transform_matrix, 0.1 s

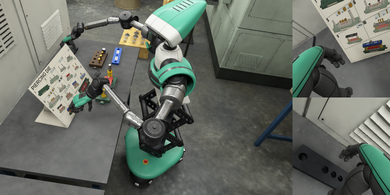R 650 -491 913, -1 1 -100, 97 -26 -1, 78, tips 15 0 125, 24 93 125, 7 93 126, -10 40 66, -22 39 59. L 501 196 1003, -1 0 -100, -100 0 1, 54, tips 15 -12 124, 24 -81 126, 6 -82 126, -10 -40 66, -21 -39 59. Base. Camera 368 946 1849, -18 -69 -70, -98 14 11
right matrix: 0.262 0.965 -0.006 0.650 0.965 -0.261 0.007 -0.491 0.005 -0.007 -1.000 0.913; gripper: 0.078; thumb: 0.015 0.000 0.125; index: 0.024 0.093 0.125; middle: 0.007 0.093 0.126; ring: -0.010 0.040 0.066; little: -0.022 0.039 0.059
left matrix: -0.005 -1.000 -0.007 0.501 -1.000 0.005 -0.002 0.196 0.002 0.007 -1.000 1.003; gripper: 0.054; thumb: 0.015 -0.012 0.124; index: 0.024 -0.081 0.126; middle: 0.006 -0.082 0.126; ring: -0.010 -0.040 0.066; little: -0.021 -0.039 0.059
base: 0.000 0.000 0.000

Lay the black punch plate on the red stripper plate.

right matrix: 0.262 0.965 -0.006 0.651 0.965 -0.262 0.007 -0.492 0.005 -0.008 -1.000 0.898; gripper: 0.069; thumb: 0.015 0.004 0.125; index: 0.024 0.088 0.125; middle: 0.007 0.089 0.126; ring: -0.010 0.040 0.065; little: -0.021 0.039 0.059
left matrix: -0.005 -1.000 -0.008 0.501 -1.000 0.005 -0.002 0.196 0.002 0.008 -1.000 1.003; thumb: 0.015 -0.011 0.125
